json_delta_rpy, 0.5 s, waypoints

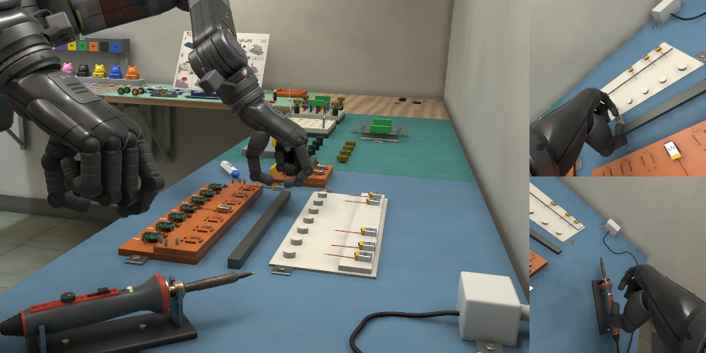R 467 -257 892, 0 0 -100, 100 0 0, 15, tips 17 26 107, 18 68 108, 6 43 74, -10 40 66, -22 39 60. L 553 140 825, 0 0 -100, -100 -3 0, 7, tips 17 -31 107, 18 -61 109, 7 -44 68, -10 -41 61, -22 -40 55. Base. Camera 726 -719 1066, -22 94 -25, 97 23 3

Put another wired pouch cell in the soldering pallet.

{"right": {"position": {"x": -0.3, "y": -0.1, "z": 0.0}, "grip": 0.16, "thumb": {"thumb_x": 0.0, "thumb_y": 0.1, "thumb_z": 0.0}, "index": {"index_x": 0.0, "index_y": 0.1, "index_z": 0.0}, "middle": {"middle_x": 0.0, "middle_y": 0.0, "middle_z": 0.1}, "ring": {"ring_x": 0.0, "ring_y": 0.0, "ring_z": 0.1}, "little": {"little_x": 0.6, "little_y": 0.0, "little_z": -0.5}}, "left": {"position": {"x": -70.0, "y": -13.5, "z": -16.5}, "rotation": {"roll": -0.3, "pitch": 0.3, "yaw": -2.1}, "grip": 0.03, "thumb": {"thumb_x": -0.2, "thumb_y": -1.9, "thumb_z": -1.6}, "index": {"index_x": 0.1, "index_y": 3.9, "index_z": -1.8}, "middle": {"middle_x": 0.0, "middle_y": 0.0, "middle_z": 0.7}, "ring": {"ring_x": -0.2, "ring_y": -0.2, "ring_z": -0.2}, "little": {"little_x": 0.4, "little_y": 0.0, "little_z": 0.0}}, "base": {"forward": -0.1, "left": 0.1, "turn_left": 0.0}}
